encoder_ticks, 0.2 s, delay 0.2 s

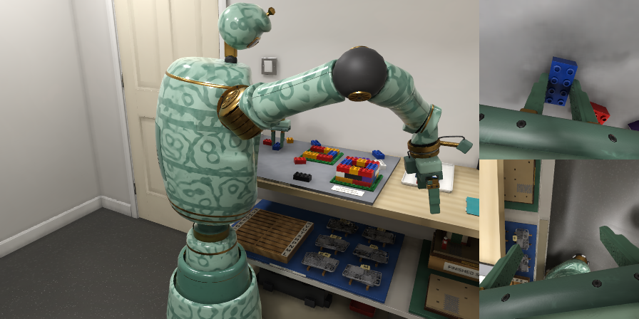R joints -38 127 29 105 115 -59 78, 519 -363 163, 26 -1 -97, -36 -93 -9, 110. L joints 3 64 5 100 103 -115 -79, 379 512 33, 0 -1 -100, -82 57 -1, 31. Torso joints 309. Base. Camera -95 -1096 571, 16 92 -35, 98 -18 -1
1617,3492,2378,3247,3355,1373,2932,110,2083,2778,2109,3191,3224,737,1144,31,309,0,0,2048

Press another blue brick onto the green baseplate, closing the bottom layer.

1617,3491,2378,3246,3355,1373,2931,110,2121,2804,2077,3209,3254,722,1174,21,309,0,0,2048
